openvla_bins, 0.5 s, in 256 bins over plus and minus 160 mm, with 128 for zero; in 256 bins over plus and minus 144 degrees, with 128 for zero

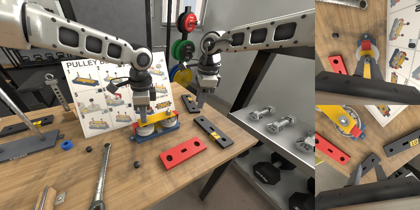R 167 -11 456, 0 81 58, 16 -57 80, 34. L -51 43 423, 0 81 58, -10 -58 81, 16. Base. Head 0 36. Camera 379, 0 -81 -58

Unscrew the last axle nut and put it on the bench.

128 128 128 128 128 128 80 128 128 128 128 158 149 73 128 128 128 128 128
